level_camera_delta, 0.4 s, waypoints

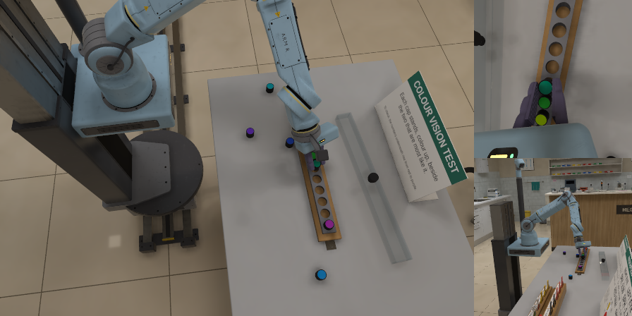R 183 783 346, 27 83 -49, -88 0 -47, 22. Base. Camera 837, -1 91 42, 100 2 0

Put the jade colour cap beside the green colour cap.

R499515500500500500478 B500500500
